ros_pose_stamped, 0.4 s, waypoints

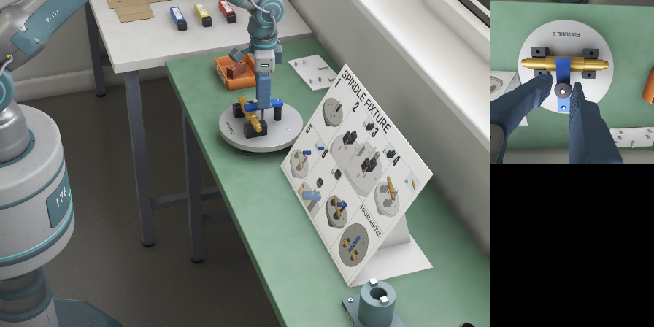R 597 322 114, 0 0 -100, -16 99 0, 33. Base. Camera 756 -1378 1235, -9 78 -62, 99 12 0
pose: {position: {x: 0.5975, y: 0.3216, z: 0.1135}, orientation: {x: 0.079, y: -0.997, z: 0.000, w: 0.001}}
gripper: {position: 0.0327}
base: {forward: 0.0000, left: 0.0000, turn_left: 0.000}

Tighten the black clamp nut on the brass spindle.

pose: {position: {x: 0.5863, y: 0.3129, z: 0.1139}, orientation: {x: 0.530, y: -0.848, z: -0.002, w: 0.004}}
base: {forward: -0.0001, left: 0.0005, turn_left: 0.000}
